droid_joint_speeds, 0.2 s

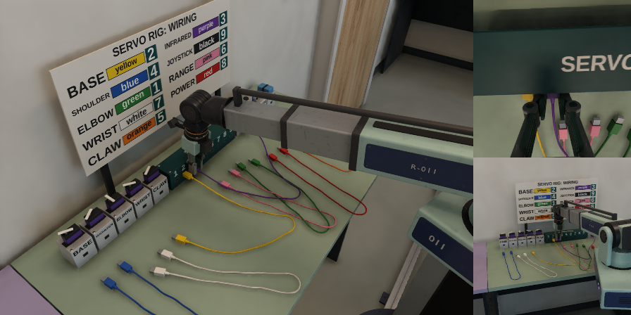R joints 66 83 139 138 -1 -76 6, 358 -689 840, 3 -10 -99, -95 -32 0, 15. Torso joints 672. Base. Camera 752 72 1608, -44 -62 -65, -82 58 1

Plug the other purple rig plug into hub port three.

[0.00, 0.00, 0.000, 0.000, 0.00, 0.00, 0.00, 0.69, 0.000, 0.000, 0.000, 0.00]
